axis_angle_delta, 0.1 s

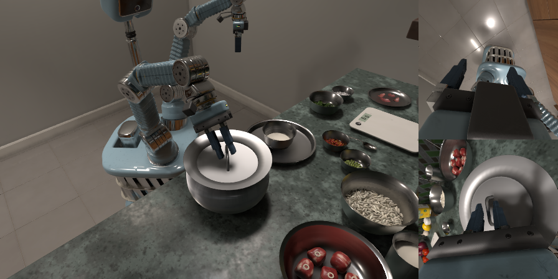R 401 -617 141, 41 -49 -77, -90 -8 -43, 24. L 424 202 117, 0 0 -100, 0 -100 0, 94. Camera 429 -1143 606, -10 77 -63, 99 9 -5

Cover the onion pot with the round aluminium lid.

right position: 0.0 0.0 0.0; rotation: -0.69 0.61 0.38 0.2
left position: 0.0 0.0 0.0; rotation: -0.68 -0.73 -0.02 0.1
